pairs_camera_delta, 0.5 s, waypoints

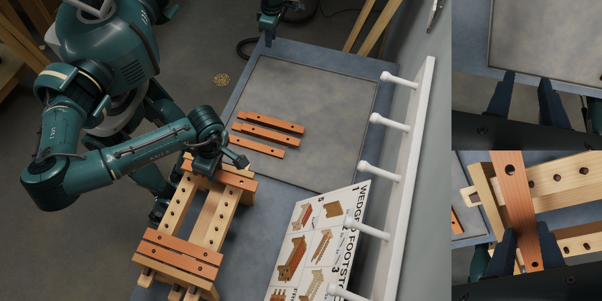R -27 54 903, 7 51 86, -36 81 -45, 27. L 151 -373 1223, 7 50 86, -39 81 -44, 30. Base. Camera 1863, -7 -51 -86

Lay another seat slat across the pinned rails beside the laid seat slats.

R: position x=-63 y=+96 z=-50 rotation rx=+0.1 ry=+0.1 rz=+0.5 grip=-27 | L: position x=+0 y=+0 z=+0 | base forward=+0 left=+0 turn_left=+0.0
